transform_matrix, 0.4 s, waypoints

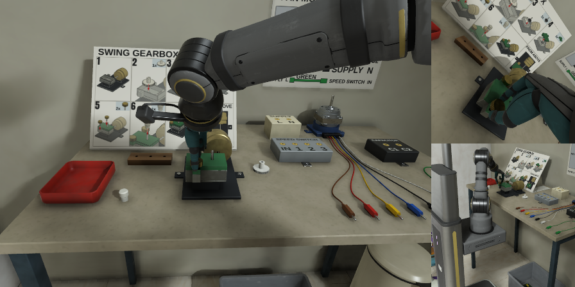R 395 318 939, -1 0 -100, 99 -11 -1, 10, tips 14 22 105, 13 54 105, 6 37 56. Base. Camera -33 319 1179, 90 -8 -42, -7 -100 4
matrix: 0.114 0.993 -0.005 0.395 0.993 -0.114 -0.003 0.318 -0.003 -0.005 -1.000 0.939; gripper: 0.010; thumb: 0.014 0.022 0.105; index: 0.013 0.054 0.105; middle: 0.006 0.037 0.056
base: 0.000 0.000 0.000

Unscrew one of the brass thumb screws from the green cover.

matrix: -0.683 0.730 -0.007 0.395 0.730 0.683 -0.001 0.318 0.004 -0.006 -1.000 0.940; gripper: 0.000; thumb: 0.014 0.038 0.100; index: 0.015 0.039 0.101; middle: 0.006 0.037 0.053
base: 0.000 0.000 0.001
